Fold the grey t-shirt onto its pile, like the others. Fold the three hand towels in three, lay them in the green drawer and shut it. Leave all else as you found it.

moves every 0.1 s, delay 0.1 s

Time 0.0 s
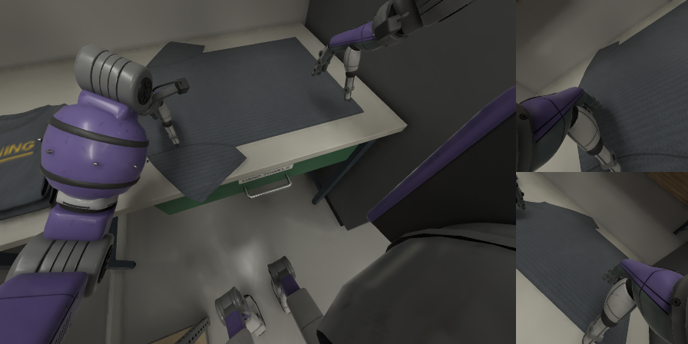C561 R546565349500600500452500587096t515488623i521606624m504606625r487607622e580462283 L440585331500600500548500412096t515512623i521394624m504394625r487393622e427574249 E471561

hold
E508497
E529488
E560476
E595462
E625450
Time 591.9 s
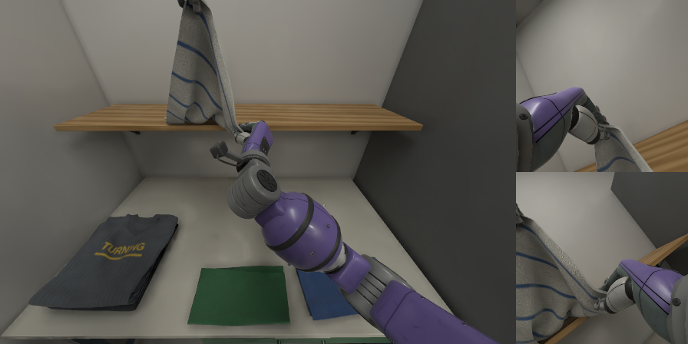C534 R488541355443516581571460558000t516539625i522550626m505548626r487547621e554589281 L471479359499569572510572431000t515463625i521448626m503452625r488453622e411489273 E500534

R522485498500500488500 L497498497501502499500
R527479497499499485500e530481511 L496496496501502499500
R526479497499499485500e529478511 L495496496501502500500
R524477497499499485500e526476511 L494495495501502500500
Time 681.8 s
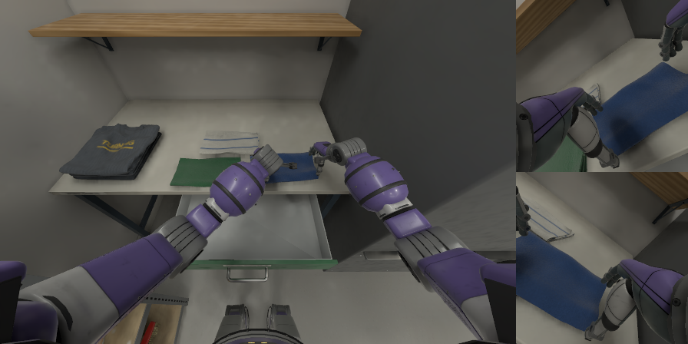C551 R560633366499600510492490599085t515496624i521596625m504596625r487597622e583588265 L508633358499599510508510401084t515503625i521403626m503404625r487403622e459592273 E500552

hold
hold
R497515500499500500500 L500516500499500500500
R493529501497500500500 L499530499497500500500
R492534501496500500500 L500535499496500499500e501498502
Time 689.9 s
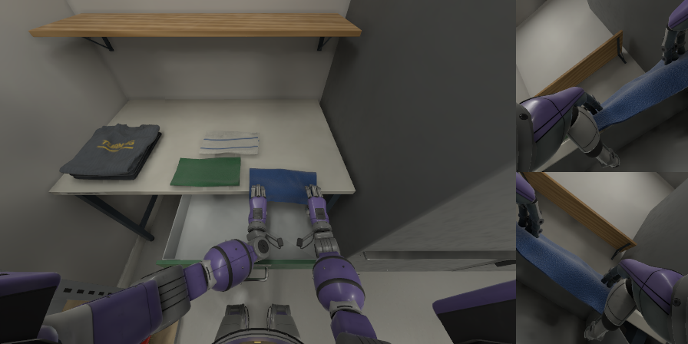C551 R553660338500566575500425566083t515498624i521596626m504596625r487596622e547606225 L503660338500566575500575434082t515502625i521404625m504404625r487404621e453603251 E500552

R500498503t500504500i500497500m500496500r500498500 L500498503t500497500i500506500m500505500r500505500
R500498503t500502500m500495500r500496500 L500498503m500505500r500505500
R500498503t500501499i500496499m500495500 L499498503t500495499i500506500m500505500
R500498502i500498500m500495500r500496500 L499498503t500497499i500506500m500505500r500505500
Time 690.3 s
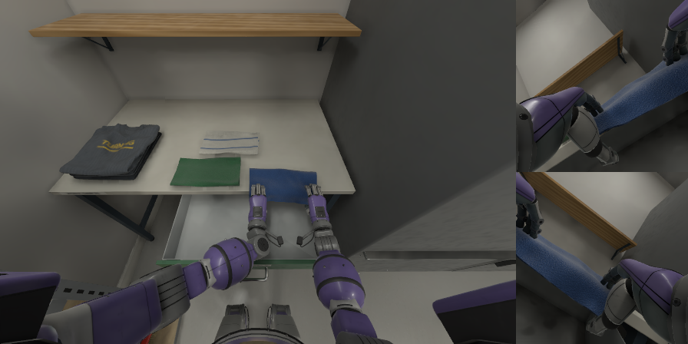C551 R553659339500566575500425566073t515505625i521592626m504592625r487592622e547606226 L503659340500566575500575434074t515498625i521409625m504409625r487409621e453603252 E500552

R500497502i500495500m500495500r500496500 L500498502t500495500i500506500m500505500r500505500
R500497502t500504500i500496500m500495500r500496500 L500498502t500495500i500506500m500505500r500505500
R500498502t499505500i500494500m500495500r500496500 L500498502t500494500i500506500m500505500r500505500
R500498502m500495500r500496500 L500497502i500506500m500505500r500505500
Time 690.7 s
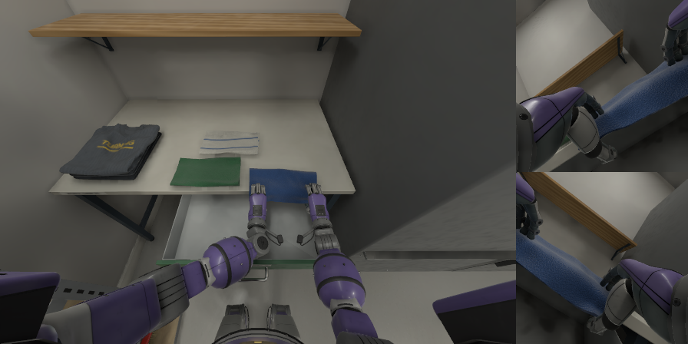C551 R553657340500566575500425566063t515509624i521587626m504586625r487587622e547606226 L503658340500566575500575434063t515492624i521414625m504414625r487414621e452603252 E500552

R500497502t500504500i500494500m500495500r500495500 L500497502t500495500i500506500m500505500r500505500
R500497502t500504500i500496500m500495500r500495500 L500498502t500495500i500505500m500505500r500505500
R500498501t500504500i500494500m500495500r500495500 L500498502i500505500m500505500r500505500
R500498501t500504500m500495500r500495500 L500497501t500496500i500505500m500505500r500505500
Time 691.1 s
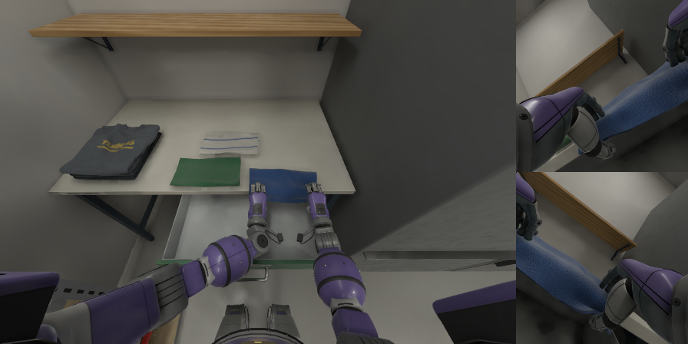C551 R553656341500566575500425566053t515514624i521582626m504581625r487581622e547606226 L503657341500566575500575434052t515487624i521420625m504419625r487420621e451603252 E500552

R500497501t500504500i500493500m500495500r500495500 L500497501t500496500i500505500m500505500r500505500
R500497501m500495500r500494500 L500497501t500496500i500505500m500505500r500505500
R500497502t500504500i500494500m500495500r500494500 L500497502t500496500i500505500m500505500r500505500
R500497502i500494500m500495500r500494500 L500497501t500496500i500505500m500505500r500505500
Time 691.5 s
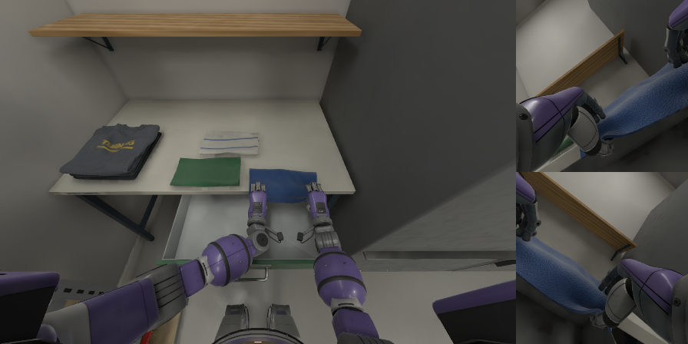C551 R553655341500566575500425566043t515518624i521576626m504575625r487575622e548606226 L503655342500566575500575434042t515482624i521425625m504425625r487425622e451603252 E500552

R500496502t500506500i500494500m500495500r500494500 L500497501t500494500i500505500m500505500r500505500
R500496501t500504500i500493500m500495500r500495500 L500497501t500496500i500505500m500505500r500505500
R500497501t500506500i500493500m500495500r500494500 L500497501t500494500i500505500m500505500r500505500
R500497501m500494500 L500497501t500496500i500505500m500505500r500505500
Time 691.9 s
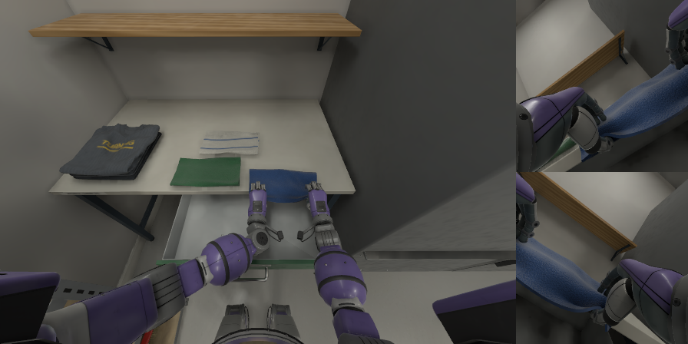C551 R552654342500566575500425566032t515523624i521568626m504570626r487568622e548606225 L503654342500566575500575434031t515477624i521431625m504431625r487431622e450603252 E500552

R500497501t500507500i500493500m500494500r500494500 L500497501t500494500i500505500m500505500r500505500
Rt500505500m500494500 L500497501i500505500m500505500r500505500
R500498500t500505500 Lt500496500i500505500m500505500
Rt500506500 L500499500t500496500
